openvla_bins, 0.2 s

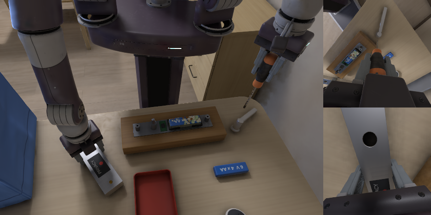R -221 143 642, -3 61 80, 77 -50 40, 58. L 261 -91 524, -2 61 79, 70 57 -42, 30. Base. Camera 621, 2 -62 -79

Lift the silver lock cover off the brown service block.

128 128 128 128 128 128 210 128 128 128 128 128 128 56 128 128 128
